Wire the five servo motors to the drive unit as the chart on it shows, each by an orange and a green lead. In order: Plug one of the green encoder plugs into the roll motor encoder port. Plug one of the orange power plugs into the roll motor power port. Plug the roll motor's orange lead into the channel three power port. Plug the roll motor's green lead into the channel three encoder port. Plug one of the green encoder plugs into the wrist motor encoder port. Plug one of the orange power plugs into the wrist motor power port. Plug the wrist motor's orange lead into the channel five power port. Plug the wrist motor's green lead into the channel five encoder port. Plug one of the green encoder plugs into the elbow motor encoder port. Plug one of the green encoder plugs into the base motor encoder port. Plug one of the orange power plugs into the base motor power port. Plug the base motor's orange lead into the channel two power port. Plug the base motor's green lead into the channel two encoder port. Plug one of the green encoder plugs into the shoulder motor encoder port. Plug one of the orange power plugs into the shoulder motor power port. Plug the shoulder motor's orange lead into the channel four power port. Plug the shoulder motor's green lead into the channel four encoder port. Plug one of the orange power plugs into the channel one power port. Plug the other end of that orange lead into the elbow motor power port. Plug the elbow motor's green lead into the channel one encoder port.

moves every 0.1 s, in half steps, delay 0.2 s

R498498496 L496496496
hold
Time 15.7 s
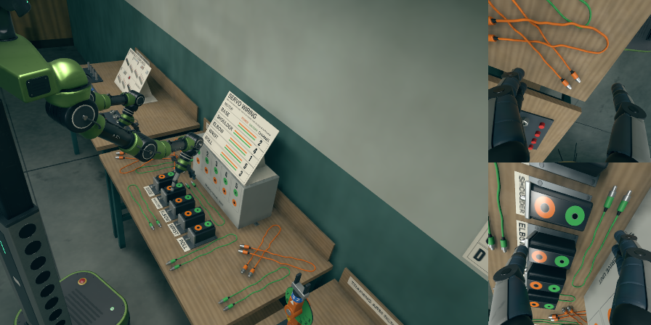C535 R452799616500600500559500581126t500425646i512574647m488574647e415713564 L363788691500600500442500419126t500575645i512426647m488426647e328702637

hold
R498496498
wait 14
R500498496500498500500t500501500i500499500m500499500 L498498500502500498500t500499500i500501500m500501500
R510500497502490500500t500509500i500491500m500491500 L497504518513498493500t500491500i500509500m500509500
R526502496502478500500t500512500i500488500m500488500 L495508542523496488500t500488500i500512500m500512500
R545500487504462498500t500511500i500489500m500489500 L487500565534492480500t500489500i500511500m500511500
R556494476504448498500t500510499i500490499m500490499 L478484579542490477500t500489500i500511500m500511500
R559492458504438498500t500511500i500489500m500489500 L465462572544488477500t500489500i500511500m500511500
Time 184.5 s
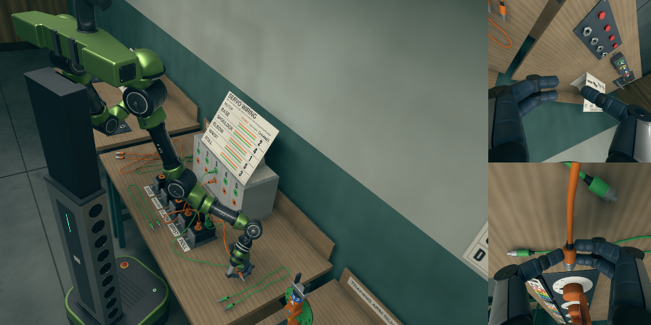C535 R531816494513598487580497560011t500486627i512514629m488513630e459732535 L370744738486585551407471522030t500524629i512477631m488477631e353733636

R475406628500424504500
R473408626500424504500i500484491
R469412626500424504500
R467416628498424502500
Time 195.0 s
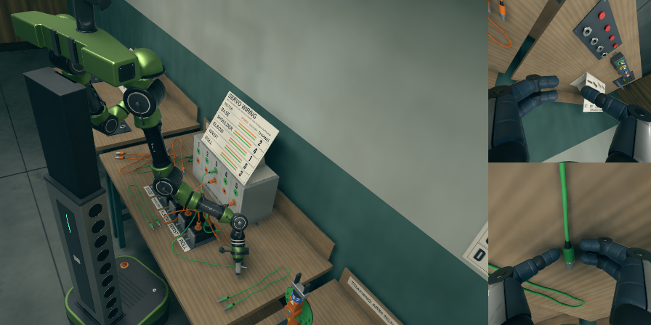C535 R530830514513599503501497600026t500478629i512521630m488521630e447736541 L369744738486585551407471522030t500524629i512477631m488477631e353733636

R498502500
Rt500503501i500496500m500495500
hold
Rt500504501i500496501
Rt500504501i500496501m500495500
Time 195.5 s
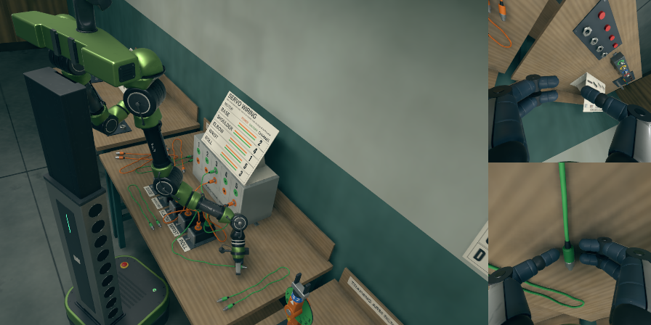C535 R530830514513599504501496600024t500479629i512520630m488520630e447736541 L370744738486585551407471522030t500524629i512477631m488477631e353733636

Rt500504501i500496500m500495500
Rt500504501i500495500
Rt500504501i500495500m500495500
Rt500499501i500495500m500500501
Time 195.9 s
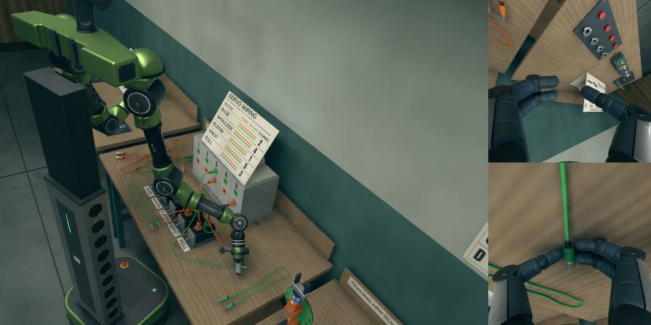C535 R530830514513599504501496600014t500484629i512515631m488514630e447736541 L370744738486585551407471522030t500524629i512477631m488477631e353733636

Rt500499500i500499500m500499500
Rt500508495i500495496m500494496
Rt500516490i500489493m500488493
Rt500521485i500485490m500484490
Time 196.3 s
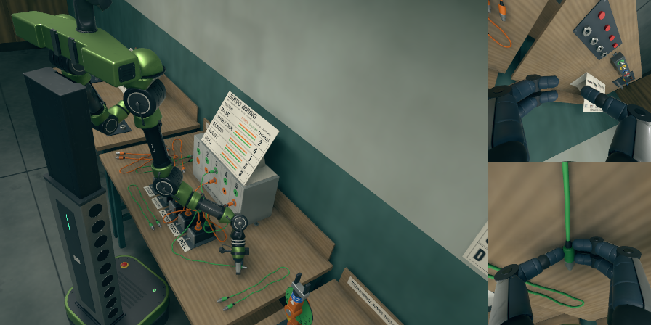C535 R530830514513599504501496600011t500484629i512512631m488513631e447736541 L370744738486585551407471522030t500524629i512477631m488477631e353733636

Rt500518487
Rt500516490i500486492
Rt500512493i500488494m500488494
Rt500511493i500489494m500489494
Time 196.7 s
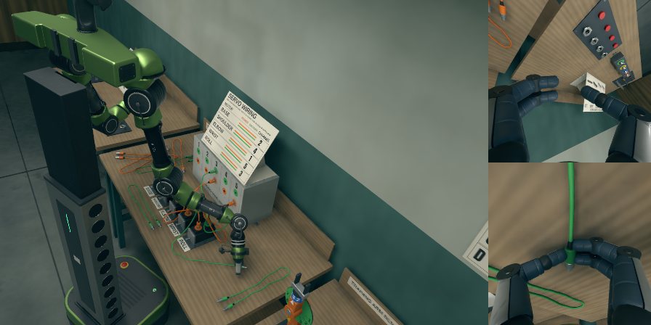C535 R530830514513599504501496600006t500488626i512512630m488512630e447736541 L370744738486585551407471522030t500524629i512477631m488477631e353733636

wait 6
R498502498
hold
Rt500513492i500488494m500488493
Rt500514491i500487493m500486493
Rt500516489i500485492m500485491
Rt500517488i500485491m500484491
hold
R498486500
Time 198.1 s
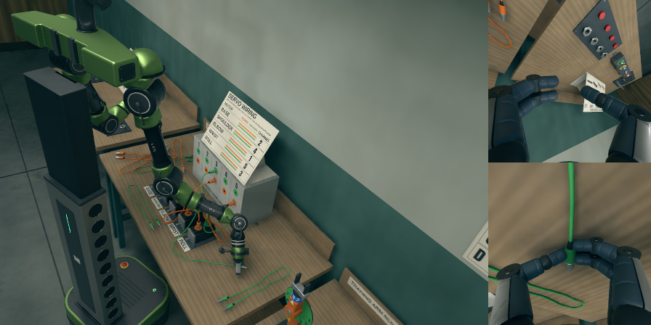C535 R530830514513599504501496600006t500488626i512512630m488512630e447736541 L370744738486585551407471522030t500524629i512477631m488477631e353733636

R498460500
R500428500t500515490i500486492m500485492
R498404498t500512493i500488494m500488494
R498392502
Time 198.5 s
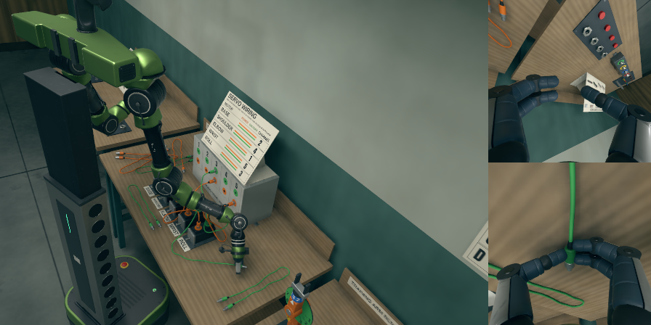C535 R530828514513599504501496600006t500489626i512512630m488512630e446736541 L370744738486585551407471522030t500524629i512477631m488477631e353733636

R500386506498500500500t500514491i500487493m500486492
R502386528496494500500t500516489i500485491m500485491
R504386560492488501500t500517488i500484491m500484491
R499392592490480503500
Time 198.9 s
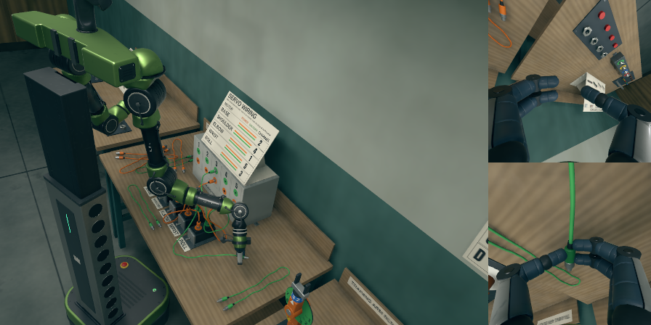C535 R530811514513599504501496600006t500488627i512512630m488512630e440737542 L370744738486585551407471522030t500524629i512477631m488477631e353733636

R492398614490472505500
R477404623494466506500
R461406621498460506500
R447412620502454506500
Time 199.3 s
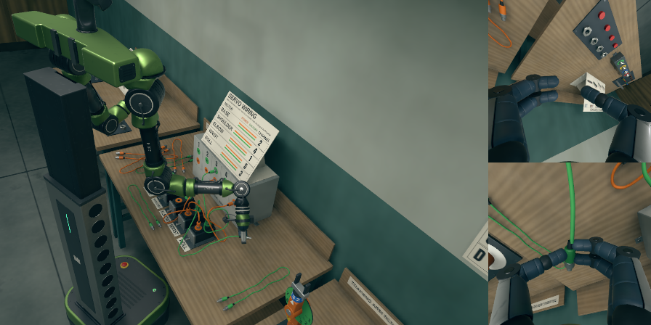C535 R531792527512599499491502600006t500488627i512511630m488512630e436737544 L370744738486585551407471522030t500524629i512477631m488477631e353733636

R437420620504448506500
R429436623506448504500
R419458624506450502500
R423488621506454500500
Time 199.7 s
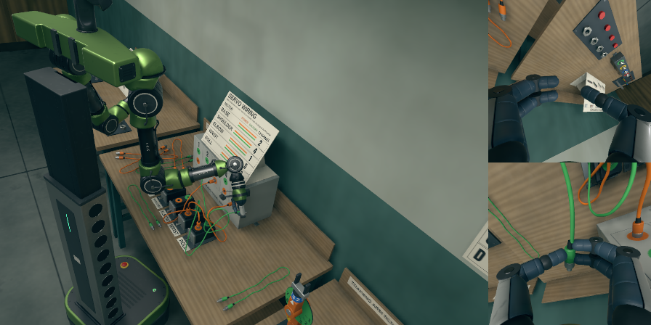C535 R523776549509600501466503594006t500488627i512511630m488512630e429738545 L370744738486585551407471522030t500524629i512477631m488477631e353733636

R438522610504462498500
R464548586504472498500
R490562555
R508554531
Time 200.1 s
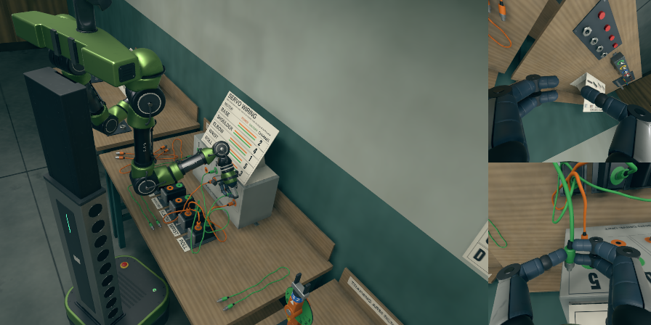C535 R510772569508600505442501581006t500488627i512511630m488512630e421738541 L369744738486585551407471522030t500524629i512477631m488477631e353733636

R509534513
hold
Rt500514491i500487492m500486492
Rt500512493i500489494m500488494
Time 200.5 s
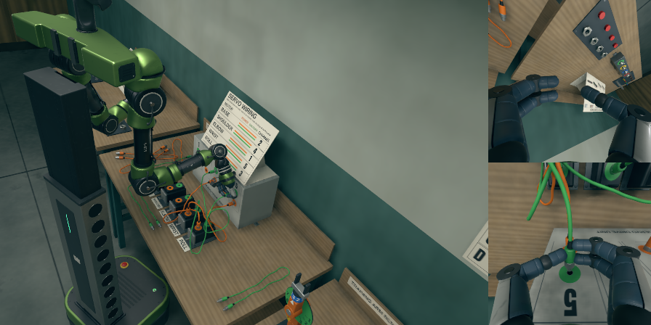C535 R510782577508599506436500577006t500488627i512511630m488512630e422738541 L370744738486585551407471522030t500524629i512477631m488477631e353733636

hold
hold
hold
hold
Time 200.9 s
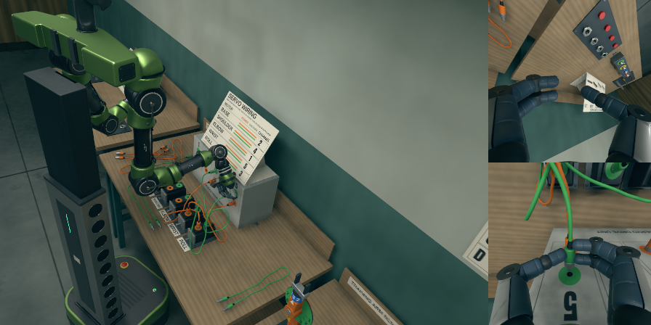C535 R510782577508599507436500577006t500488627i512512630m488512631e422738541 L369744738486585551407471522030t500524629i512477631m488477631e353733636

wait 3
R504498502500498498500
R508496505500496498500
R512496507
R512498507
R510500505
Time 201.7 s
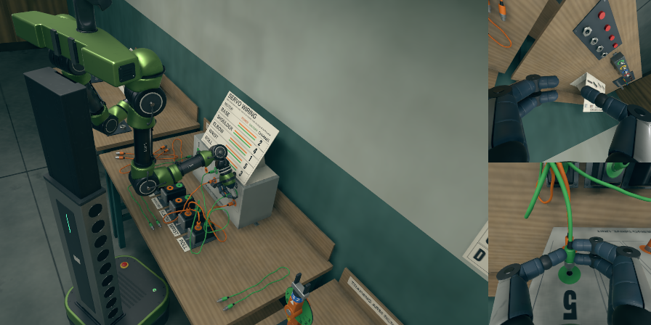C535 R510782578509599507436500576006t500488627i512512631m488512631e422738541 L370744738486585551407471522030t500524629i512477631m488477631e353733636

R506502502
R504502502
R504500502
R506500502m500488493
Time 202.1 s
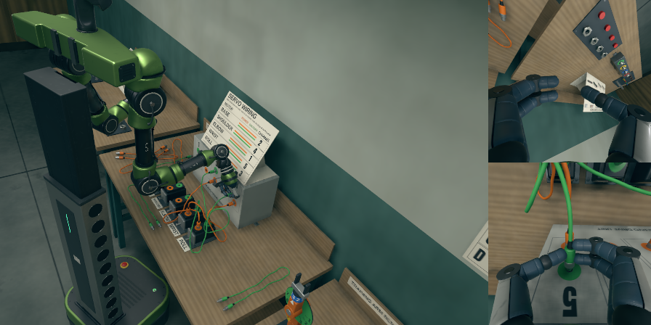C535 R512782579509599507435500576006t500488627i512512631m488512631e424738542 L370744738486585551407471522030t500524629i512477631m488477631e353733636

R506500502
Rt500514491i500487492m500486492
Rt500516489i500485491m500485491
Rt500518487i500484490m500483490
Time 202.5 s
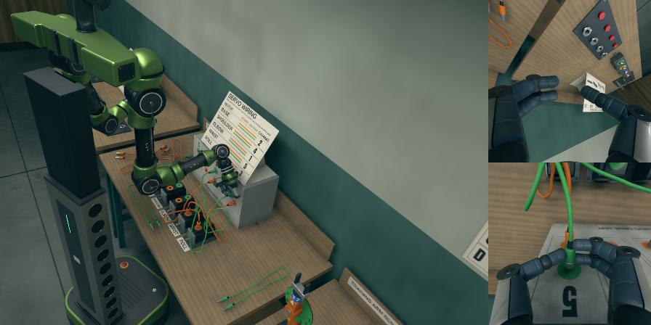C535 R513782579509599507435500576006t500488627i512512631m488512631e424738543 L369744738486585551407471522030t500524629i512477631m488477631e353733636

hold
Rt500517488
hold
R504498502
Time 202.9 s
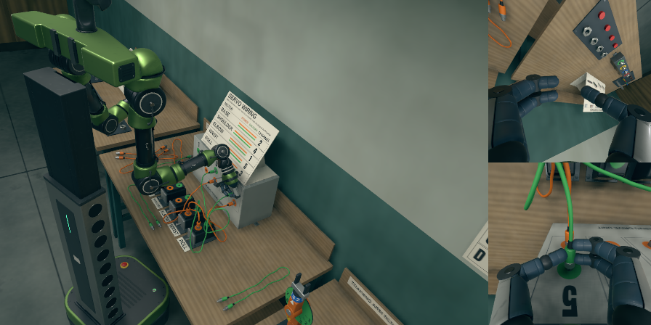C535 R513782579509599507435500576006t500489626i512512631m488512631e425738543 L370744738486585551407471522030t500524629i512477631m488477631e353733636

R510498505
R515498509
R519500511
R521498512
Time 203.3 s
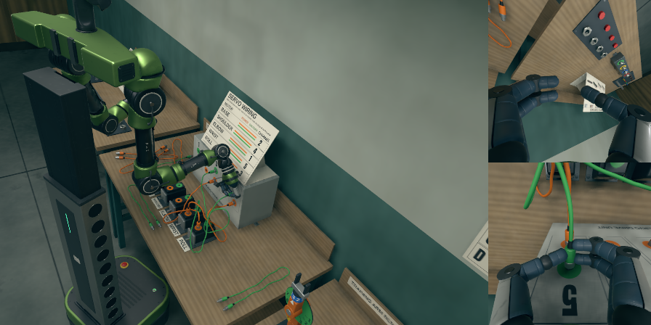C535 R514782580509599507435500576006t500489626i512512631m488512631e425738543 L369744738486585551407471522030t500524629i512477631m488477631e353733636

hold
R512500507
R508500503
R502500500
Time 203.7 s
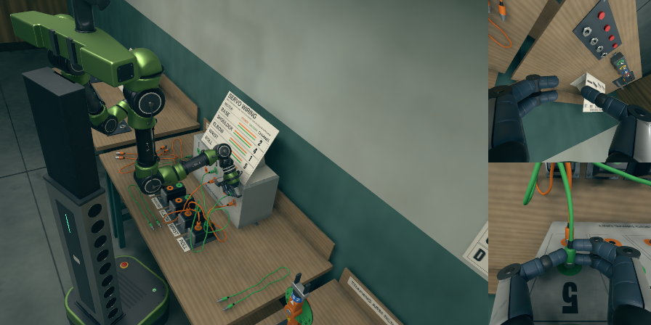C535 R515782580508599507435500576006t500489626i512512630m488512631e427738544 L369744738486585551407471522030t500524629i512477631m488477631e353733636

R498500498
R496500496
hold
hold
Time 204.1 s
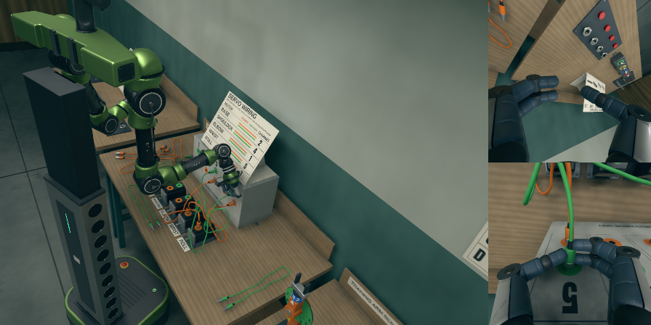C535 R515782580509599507435501576006t500489626i512512630m488512631e426738544 L370744738486585551407471522030t500524629i512477631m488477631e353733636

hold
R498500498t500514490i500486491m500486491
R500500500t500504497i500496496m500495496
Rt500492502i500507499m500507499
R500496498t500487503i500511500m500511500
R494470496t500486504i500512501m500512501
